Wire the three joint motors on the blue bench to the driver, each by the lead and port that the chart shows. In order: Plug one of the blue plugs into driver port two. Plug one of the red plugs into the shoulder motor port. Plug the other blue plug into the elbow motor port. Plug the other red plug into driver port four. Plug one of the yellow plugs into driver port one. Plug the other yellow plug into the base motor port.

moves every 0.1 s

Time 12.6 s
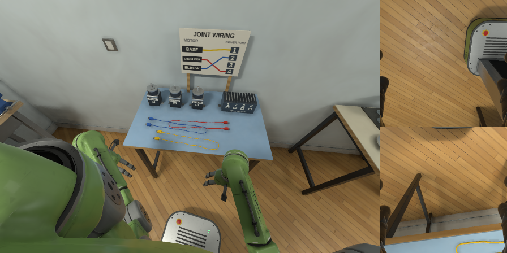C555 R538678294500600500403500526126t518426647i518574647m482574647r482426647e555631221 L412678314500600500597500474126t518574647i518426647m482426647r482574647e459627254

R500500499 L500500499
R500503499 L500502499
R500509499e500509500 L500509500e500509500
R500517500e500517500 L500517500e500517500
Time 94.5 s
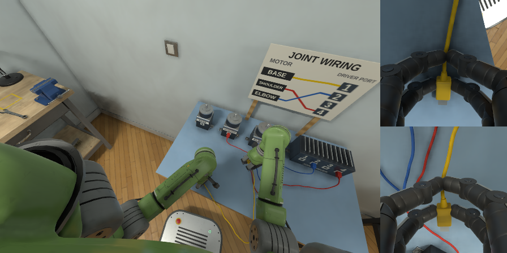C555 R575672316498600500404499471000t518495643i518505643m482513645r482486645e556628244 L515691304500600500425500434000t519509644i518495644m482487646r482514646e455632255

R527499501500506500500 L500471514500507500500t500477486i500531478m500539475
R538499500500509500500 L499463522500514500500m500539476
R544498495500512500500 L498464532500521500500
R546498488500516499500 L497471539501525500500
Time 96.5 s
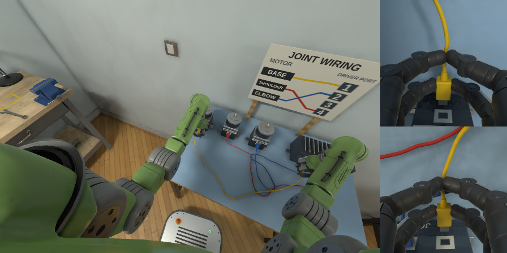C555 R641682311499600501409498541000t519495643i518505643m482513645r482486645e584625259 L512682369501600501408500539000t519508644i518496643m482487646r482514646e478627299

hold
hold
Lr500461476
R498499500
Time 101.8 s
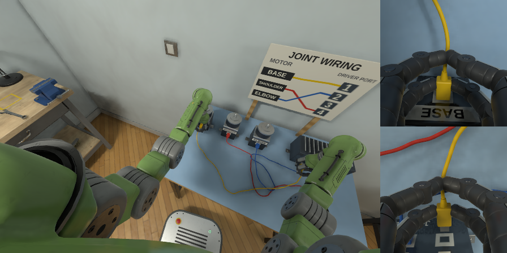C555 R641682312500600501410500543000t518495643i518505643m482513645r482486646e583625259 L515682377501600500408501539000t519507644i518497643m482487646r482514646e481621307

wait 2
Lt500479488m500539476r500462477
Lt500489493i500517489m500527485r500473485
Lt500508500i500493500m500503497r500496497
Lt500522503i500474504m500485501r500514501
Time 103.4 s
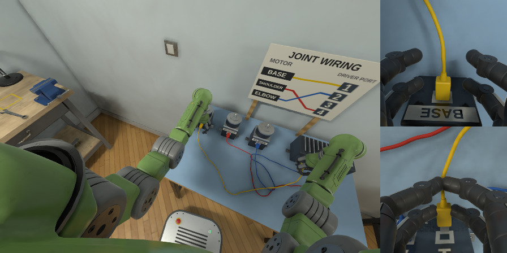C555 R642682313500600501409500542000t518495643i518505643m482513645r482486646e584624260 L515682377501600500408501540046t519531647i518469647m482469647r482531647e481621307

R503499508500499500500
R503498508
R502499507
R502498505
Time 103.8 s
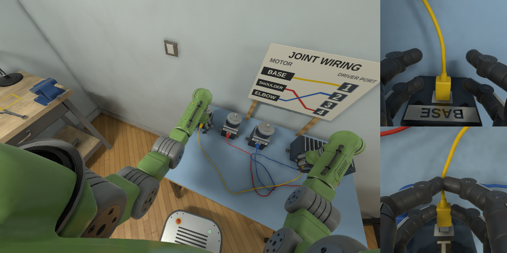C555 R643682316500600500409500542000t519495643i518505643m482513645r482486646e587623263 L515682377501600500408501540046t519531647i518469647m482469647r482531647e481621307

R501498503
hold
R499499501
hold
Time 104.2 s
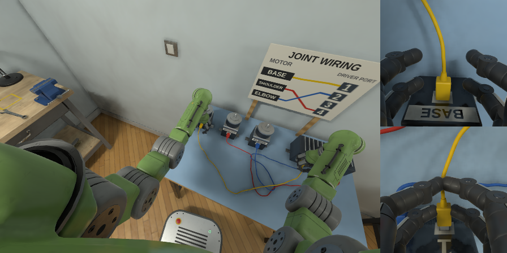C555 R644682317500600500409500542000t518495643i518505643m482513645r482486646e587622264 L515682377501600500408501540046t519531647i518469647m482469647r482531647e481621307

hold
hold
hold
R500499503
R502499506
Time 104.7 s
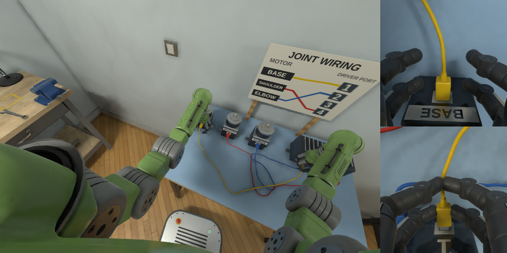C555 R644682318500600500409500542000t519495643i518505643m482513645r482486646e587622264 L515682377501600500408501540046t519531647i518469647m482469647r482531647e481621307

R503498509
R503498510
R502498509
hold
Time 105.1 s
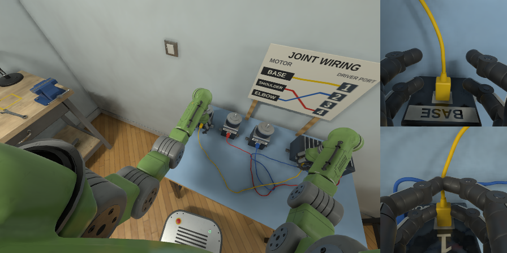C555 R645682320500600500409500542000t519495643i518505643m482513645r482486646e589621267 L515682378501600500408501540046t519531647i518469647m482469647r482531647e481621308

R500498503
R499498501 L500500500
R499499499
R498499499
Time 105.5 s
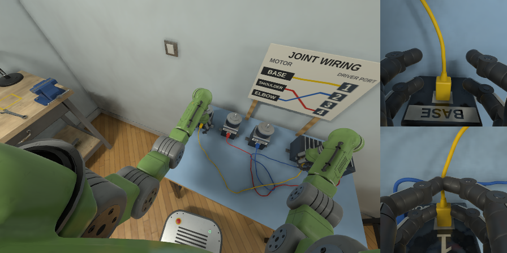C555 R644682319500600501409500542000t519495643i518505643m482513645r482486646e588621265 L515682377501600500408501539046t519531647i518469647m482469647r482531647e481621307

R498498499
hold
hold
Rt500517490i500474483m500466480r500535480 L498489494
Rt500501498i500493495m500485493r500516492 L498480486500501500500
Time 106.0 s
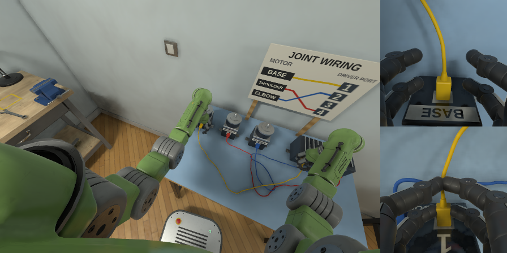C555 R644682319500600501409500542000t519495643i518505643m482513645r482486646e588621265 L515681376501600500408501540046t519531647i518469647m482469647r482531647e480621306

Rt500482503i500517502m500509500r500492500 L503476472500503500500
R498497498t500476503i500526503m500518501r500483501 L508479458499506500500
R497490495t500473503i500529504m500520501r500482501 L514486449499508501500
R496481488t500485501i500517502m500514501 L517494445499509501500
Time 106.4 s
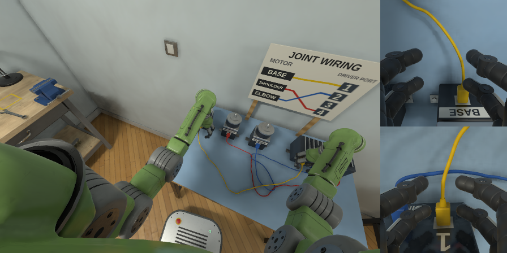C555 R644680318500600501409500542036t519473646i518525646m482526646r482473647e588621264 L519672361501600501411500546046t519531647i518469647m482469647r482531647e479624295

R495477475t500495500i500506500m500505500r500495500 L518499444499510501500
R494478462t500501500 L517501447499510500500
R494486453m500499500r500501500 L514501455499507500500
R495494450 L511501463498504500500
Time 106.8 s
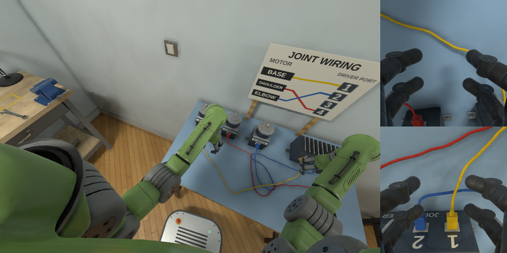C555 R642672305501600502409500542047t519468646i518531646m482532646r482468647e582622255 L526672340500600501418500557046t519531647i518469647m482469647r482531647e477627281

R495500456498499501500t500501500 L508502474498502500500
R496502465 L505502484
R498502475 L502501493
R498501484
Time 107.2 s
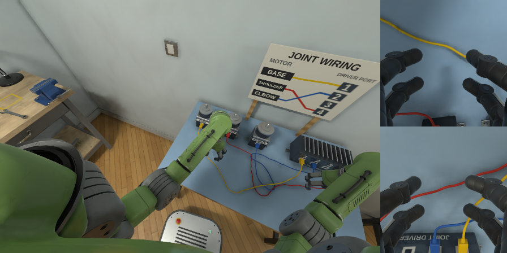C555 R641673290500600500409500541046t519469646i518531646m482531646r482469647e578624248 L529673333500600500419500559046t519531647i518469647m482469647r482531647e477627278

R498500492 L499499499
hold
hold
hold
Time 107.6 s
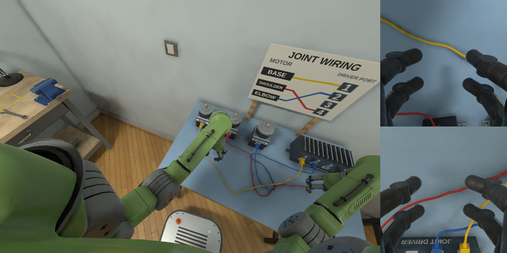C555 R641673287500600500409500541046t519469646i518531646m482531646r482469647e577624247 L529673332500600499419500559046t519531647i518469647m482469647r482531647e477627278

R505499497500501500500 L493500504500498500500
R511499494500502500500 L487500510500496500500
R519499491500503500500 L479499517500492500500
R524499490500504499500 L474499521500490500500
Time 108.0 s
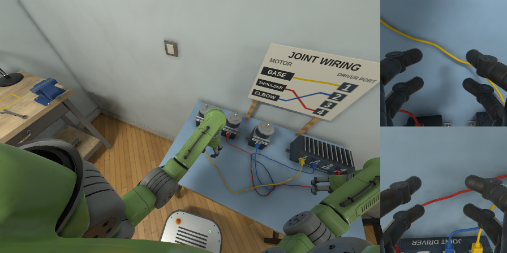C555 R647673285499600500410500544046t519469646i518531646m482531646r482469647e580624247 L523673338500600499414501552046t519531647i518469647m482469647r482531647e476627279

R527499489500505499500 L471500523500489500500
R526499488500504499500 L472500523501489500500
R523498489500503499500 L476499519501490501500
R518498492500503499500 L480499515500492501500
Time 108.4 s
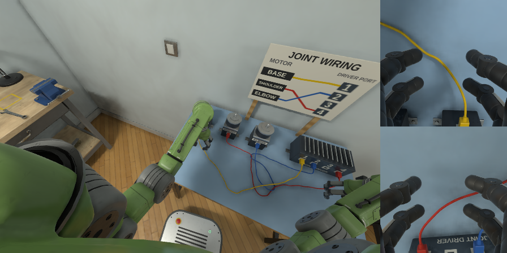C555 R658673281500600500413500549046t519469646i518531646m482531646r482469647e588622248 L512673347500600499408500538046t519531647i518469647m482469647r482531647e473627282

R512499494 L486499511500495500500
R507499496500501500500 L491499507501497500500
R503499498 L495499503
hold
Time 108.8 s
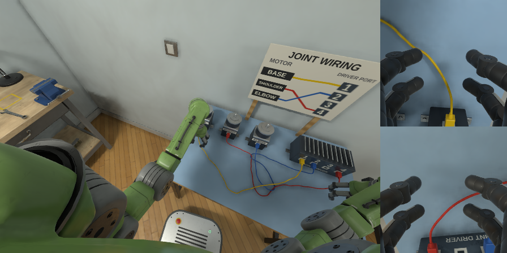C555 R661673280499600500413500550046t519469646i518531646m482531646r482469647e592621248 L509673349500600500406500535046t519531647i518469647m482469647r482531647e472626284

L498500499500500500500
hold
hold
hold
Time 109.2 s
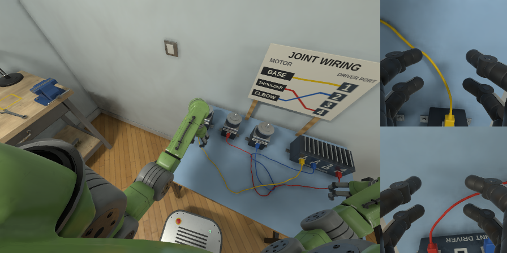C555 R661673280500600500413500550046t519469646i518531646m482531646r482469647e592621248 L509673349500600500406500535046t519531647i518469647m482469647r482531647e472626284

hold
hold
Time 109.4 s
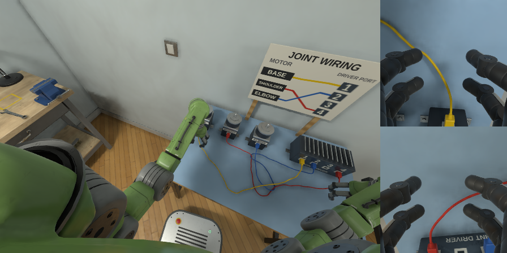C555 R661673280500600500413500550046t519469646i518531646m482531646r482469647e592621248 L509673349500600500406500535046t519531647i518469647m482469647r482531647e472626284

hold
L499499499
done
